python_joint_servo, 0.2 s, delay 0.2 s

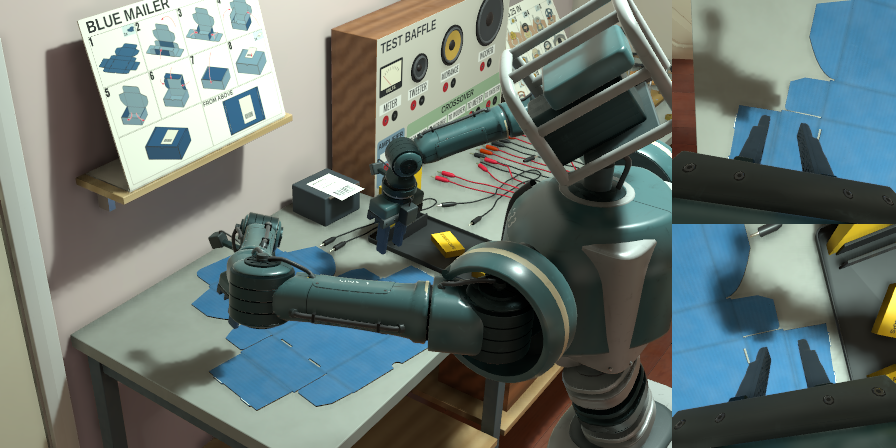R joints 94 43 -109 92 84 -69 61, 527 -230 892, 15 -3 -99, -17 -98 0, 36. L joints 91 29 -106 80 80 -62 45, 590 138 893, 29 -5 -96, -18 -98 -1, 36. Torso joints 397. Base. Camera -376 1104 1858, 53 -68 -50, -79 -61 -1
right.servo_j([1.640, 0.749, -1.904, 1.610, 1.472, -1.208, 1.066])
right.gripper.move(0.036)
left.servo_j([1.582, 0.501, -1.850, 1.401, 1.403, -1.088, 0.788])
left.gripper.move(0.036)
torso.move(0.397)
base.move(0.000, 0.000, 0.000)

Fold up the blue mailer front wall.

right.servo_j([1.510, 0.682, -1.899, 1.400, 1.451, -1.111, 0.952])
right.gripper.move(0.000)
left.servo_j([1.456, 0.433, -1.850, 1.200, 1.350, -0.957, 0.703])
left.gripper.move(0.000)
